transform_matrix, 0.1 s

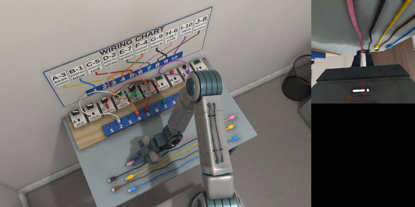R 396 156 36, 0 81 -58, -100 0 0, 14. Base. Camera 41 237 1358, 39 -20 -90, -44 -90 1
matrix: 0.000 -1.000 0.001 0.396 -0.583 0.001 0.813 0.156 -0.813 0.000 -0.583 0.036; gripper: 0.014
base: 0.000 0.000 0.000

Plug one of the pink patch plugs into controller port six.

matrix: 0.053 -0.997 -0.057 0.396 -0.666 -0.078 0.742 0.154 -0.744 -0.001 -0.668 0.076; gripper: 0.000
